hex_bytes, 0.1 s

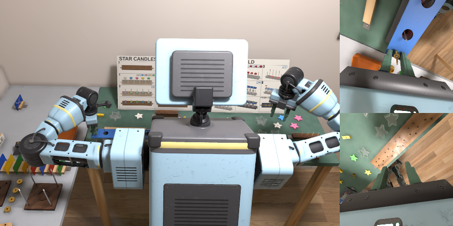R 492 913 960, 0 100 0, 86 0 -52, 44. L -342 1036 981, -1 100 0, 23 0 -97, 22. Base. Camera 1164, 1 68 73, 100 -1 0

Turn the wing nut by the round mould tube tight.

8008008008008008009A37FF7FF7B5800800800BAC800800800
